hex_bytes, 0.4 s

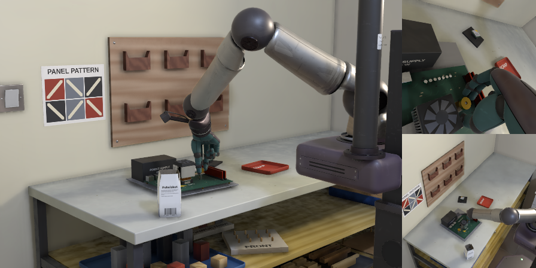R -1 388 1654, 0 100 0, 23 0 97, 30, tips 15 24 125, 24 69 126, 7 69 126, -9 40 66, -21 39 60. Base. Camera 445, 0 17 99, 100 0 0

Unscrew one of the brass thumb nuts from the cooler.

7F2803802800800800FAE81289F7B97F67CA7D67F47CA7D47FE7FF7F27FC80A7ED800800800
